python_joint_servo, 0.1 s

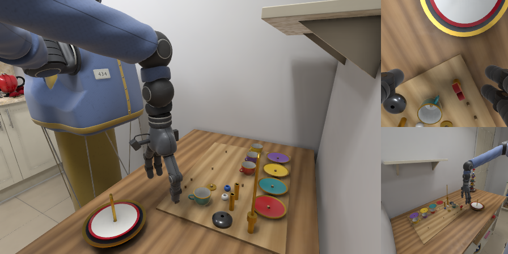R joints 114 44 -121 125 -69 7 13, 618 -236 119, -1 0 -100, -90 43 1, 113, tips 0 -69 177, 15 66 178, -15 66 178. Torso joints 664. Base. Camera 955 -622 475, -50 79 -35, 85 53 -1
arm.servo_j([1.998, 0.771, -2.118, 2.184, -1.211, 0.116, 0.228])
arm.gripper.move(0.113)
arm.move_thumb(0.000, -0.069, 0.177)
arm.move_index(0.015, 0.066, 0.178)
arm.move_middle(-0.015, 0.066, 0.178)
torso.move(0.664)
base.move(0.000, 0.000, 0.000)

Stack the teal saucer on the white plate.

arm.servo_j([1.984, 0.683, -2.102, 2.115, -1.186, 0.135, 0.113])
arm.gripper.move(0.111)
arm.move_index(0.015, 0.064, 0.178)
arm.move_middle(-0.015, 0.063, 0.178)
torso.move(0.662)
